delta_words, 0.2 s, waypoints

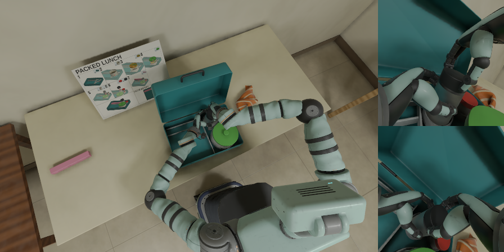R 163 929 375, 0 100 0, -26 0 97, 53, tips 15 13 105, 19 77 105, 3 79 105. L 155 976 381, 85 38 37, 36 9 -93, 53, tips 13 -4 105, 18 -71 105, 4 -69 105. Base. Camera 1823, 5 95 32, 100 -5 0

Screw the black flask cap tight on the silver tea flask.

R left 2 down 1 away 2 cw 24 tipright 1 close 15t500534489i498476498m501488499 L left 1 down 1 near 1 tipaway 0 close 15t501464493i499523496m499514497 B500500500
